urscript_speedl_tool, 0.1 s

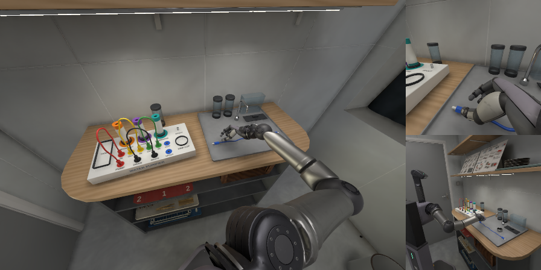R 102 501 489, -73 67 -11, -15 1 99, 9, tips 13 24 104, 13 55 105, 5 36 62, -8 34 55. Base. Head -43 45. Camera 1410, 0 70 71, 100 0 0

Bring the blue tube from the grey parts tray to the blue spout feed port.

speedl(in_tool([-0.015, -0.001, 0.007, 0.00, 0.00, 0.00]), a=5)
rq_move(227)
set_thumb([0.000, 0.000, 0.000])
set_index([0.000, 0.000, 0.000])
set_middle([0.000, 0.000, 0.000])
set_ring([0.000, 0.000, 0.000])
set_base([0.000, 0.000, 0.00])
set_head([0.00, 0.00])
